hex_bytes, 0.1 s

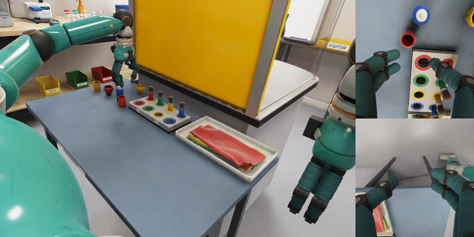R 236 280 251, -1 100 0, -70 -1 -72, 49, tips 0 -34 145, 12 33 147, -12 33 147. L -189 352 885, 0 100 0, 69 0 73, 45, tips 0 32 146, 12 -30 147, -12 -30 147. Base. Camera 470, 3 50 86, 100 -7 0

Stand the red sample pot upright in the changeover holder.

8008008008008008009AA80080080080080080080080080083C7CA858800800800A41800800800800800800800800800800800800
